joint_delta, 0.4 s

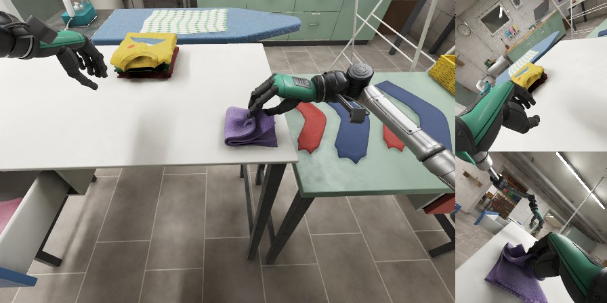R joints 54 36 -42 75 128 -70 -79, 542 -70 945, 0 67 -75, 0 75 67, 0, tips 17 48 121, 22 62 127, 3 53 124, -13 49 121, -28 51 110. L joints 85 73 -71 104 74 -50 24, 589 298 1014, 19 -11 -97, -96 20 -21, 22, tips 15 -28 125, 21 -65 125, 4 -66 125, -13 -66 122, -27 -69 109. Torso joints 236. Base. Head 0 42. Camera 141 0 1283, 65 0 -76, 0 -100 0

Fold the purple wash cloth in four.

R500501498498499498504500t501517490i498477492m501495497r500502500l500502500 L500500500500500500500501t500500500i500500500m500500500r500500500l500500500 B500500500
